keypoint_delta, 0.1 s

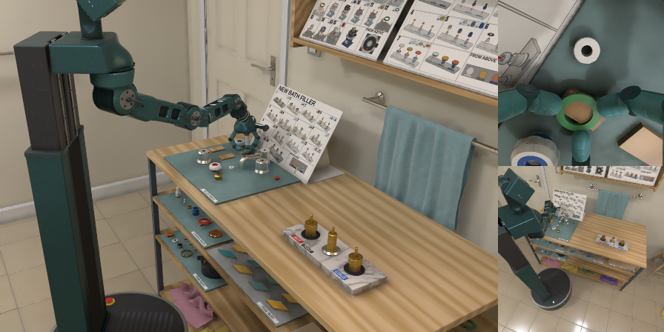R -5 885 2030, 0 100 0, -78 0 -63, 35, tips 0 -29 137, 21 12 136, -21 12 136. Base. Camera 899, 1 42 91, 100 -1 0

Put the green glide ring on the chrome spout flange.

R499487500489501490512501508t500506497i495497497m505497498 B500500500
